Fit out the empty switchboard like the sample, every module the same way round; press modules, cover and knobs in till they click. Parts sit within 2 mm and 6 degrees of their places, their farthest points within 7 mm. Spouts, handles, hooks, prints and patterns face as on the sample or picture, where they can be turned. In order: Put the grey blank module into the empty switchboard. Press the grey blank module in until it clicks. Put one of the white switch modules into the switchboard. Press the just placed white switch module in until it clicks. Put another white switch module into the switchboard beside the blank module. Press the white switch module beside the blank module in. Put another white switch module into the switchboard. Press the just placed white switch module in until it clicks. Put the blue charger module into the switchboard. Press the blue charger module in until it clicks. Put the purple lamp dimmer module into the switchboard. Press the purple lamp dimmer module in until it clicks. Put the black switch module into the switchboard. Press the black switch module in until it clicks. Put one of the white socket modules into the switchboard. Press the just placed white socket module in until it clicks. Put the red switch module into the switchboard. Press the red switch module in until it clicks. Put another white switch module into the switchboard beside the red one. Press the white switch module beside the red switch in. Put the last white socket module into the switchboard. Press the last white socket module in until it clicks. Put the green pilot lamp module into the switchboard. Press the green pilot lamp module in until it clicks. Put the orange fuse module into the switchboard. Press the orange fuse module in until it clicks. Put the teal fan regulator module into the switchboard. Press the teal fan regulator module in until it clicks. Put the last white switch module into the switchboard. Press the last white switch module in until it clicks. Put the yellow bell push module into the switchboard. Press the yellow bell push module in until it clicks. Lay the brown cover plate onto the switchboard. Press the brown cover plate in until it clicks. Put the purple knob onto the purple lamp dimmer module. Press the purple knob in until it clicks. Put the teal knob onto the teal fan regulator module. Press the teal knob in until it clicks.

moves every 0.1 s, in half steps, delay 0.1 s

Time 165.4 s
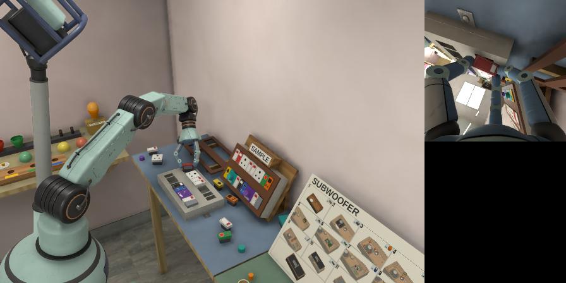C531 R474723572510574433599500515032t500451646i509507647m492507647e429645541

R496472510542498507500
R496484517560496510500
R495490519570496513500
R496494521570496513500
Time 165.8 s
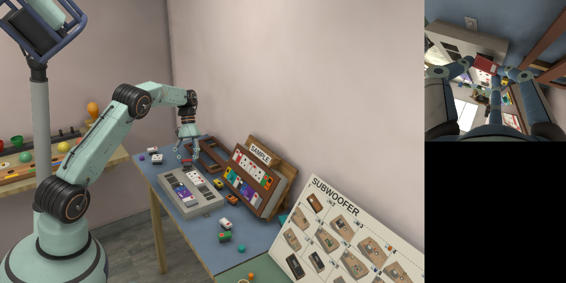C531 R473719576507592462598500518032t500451646i509507647m492507647e429625528

R496498521571496515500
R496500521571496515500
R496502521571496517500
R496506521569496516500
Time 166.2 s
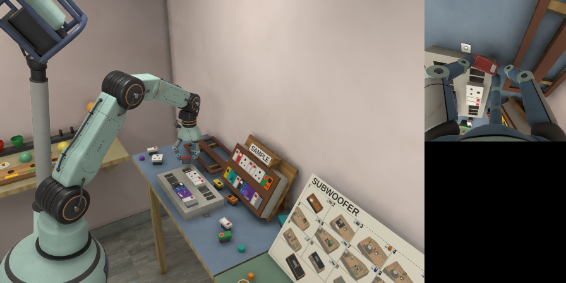C531 R472719582498600506598500520032t500451646i509507647m492507647e428614515

R500512515556496512500
R501518513545498510500
R501520513536498509500
R500524511533498508500
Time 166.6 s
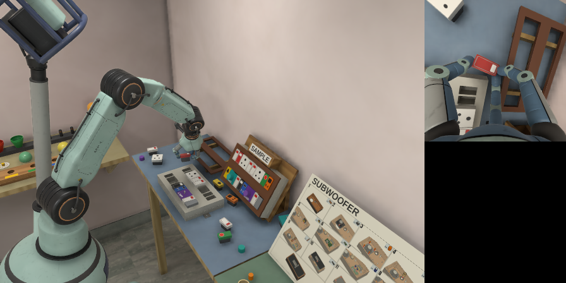C531 R471721586489588546597500523032t500451646i509507647m492507647e431611508

R501532508526498505500
R500540504517500504500
R499528503510500503500
hold
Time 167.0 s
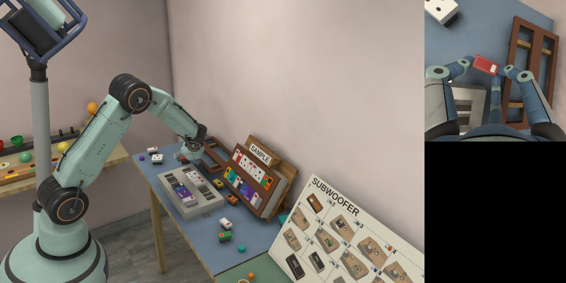C531 R471728588485577562597501524032t500451646i509507647m492507647e437616509

hold
hold
R501500502
R501504502
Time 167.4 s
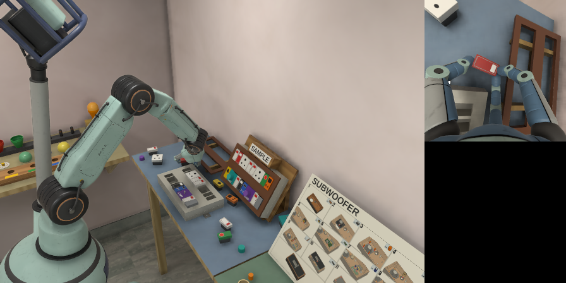C531 R471728588484577562597500524032t500451646i509507647m492507647e437616509

R501508502497500499500
R500508500
R500506500
R500506500
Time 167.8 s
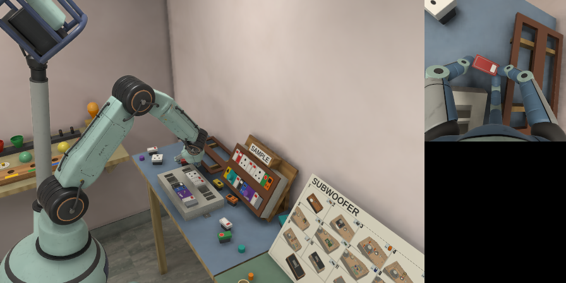C531 R471730589485577562597500524032t500451646i509507647m492507647e437617509

R500506500
R500504500
R500504500
R500504500
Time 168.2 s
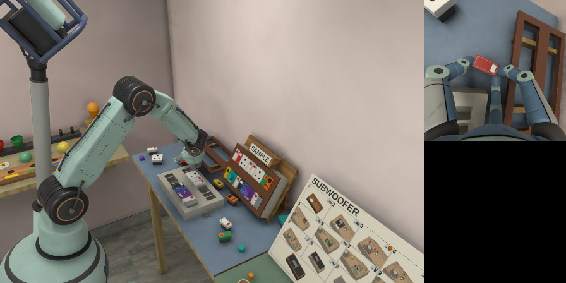C531 R471731589485577562597500524032t500451646i509507647m492507647e438618510

R500504500
R500500500
hold
hold
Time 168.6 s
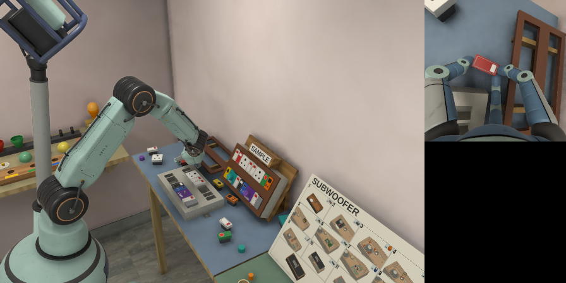C531 R471731588485577562597500524032t500451646i510506647m492507646e438618510

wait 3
Rt500482499i508505500m493504500
Rt500474497i510506499m490506499
Rt500470494i509506499
Rt500492499i504502500m495503500
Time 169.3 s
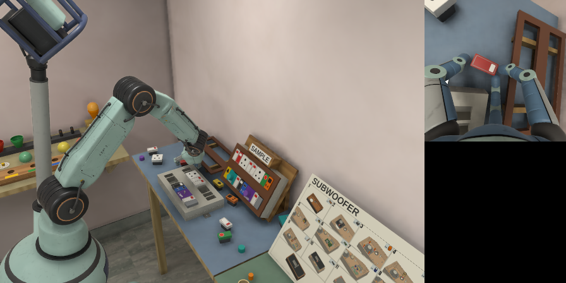C531 R471731588485577562597500524048t500437646i514509646m488508646e438618510

Rt500508502i499499501m500499501
Rt500514504i497498501m502497501
Rt500510502i497498500
Rt500505501
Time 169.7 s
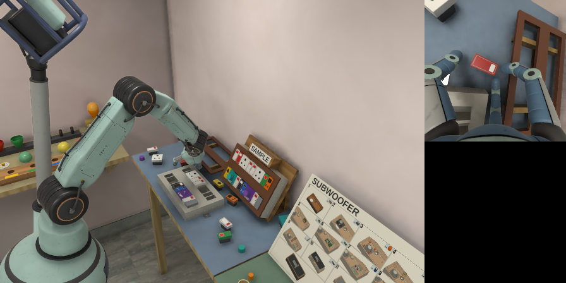C531 R471731588485577562597500524055t500433646i517510647m484510646e438618510

Ri499499500
hold
hold
R500496500
R500494500
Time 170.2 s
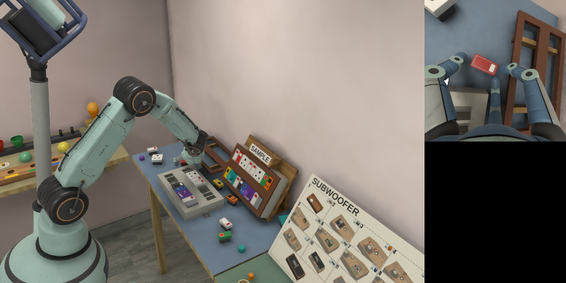C531 R471731588485577562597500524049t500438647i515509647m485509647e438618510

R498488501
R498480501
R499466503488498498500
R500458504476498494500
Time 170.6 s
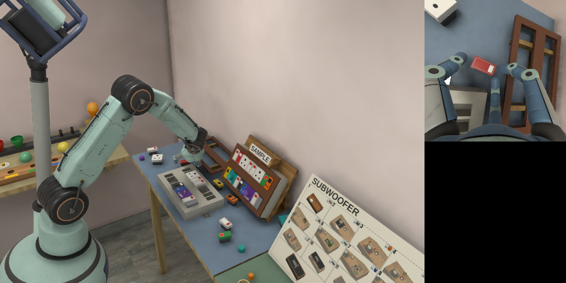C531 R471727588485578561597500524049t500438647i515509647m485509647e436616509

R500466506469500493500
R500484506468500491500
R500494506468498491500
R500496506464498491500
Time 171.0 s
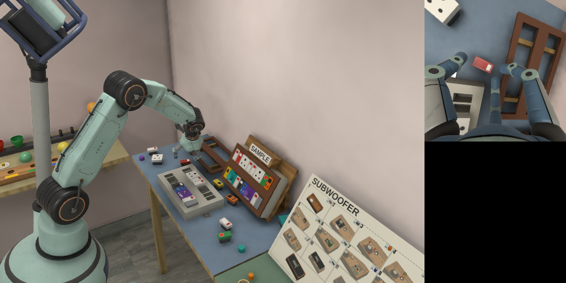C531 R471722589489590542597500525049t500438647i515509647m485509647e431613510

R499498509454498488500
R500502511447500485500
R504508509455500485500
R503512507468500491500
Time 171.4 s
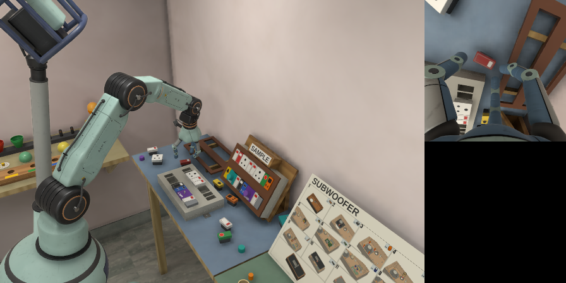C531 R471722591497599511597500526049t500438647i515509647m485509647e429618519

R501508502483500496500
hold
hold
hold
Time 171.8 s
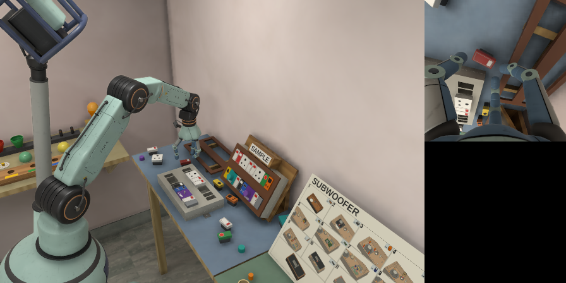C531 R471723591500600500597500526049t500438647i515509647m485509647e429622524

R498514501500502500500
R496528501
R496532501500502500500
R498528501
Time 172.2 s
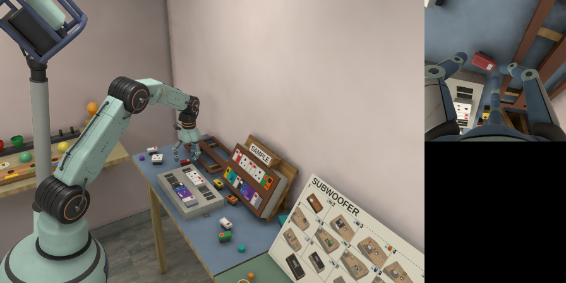C531 R471727591500600500597500525049t500438647i515509647m485509647e430623525

R500516500
R500506500
hold
hold
Rt500513500i493496500m506496500
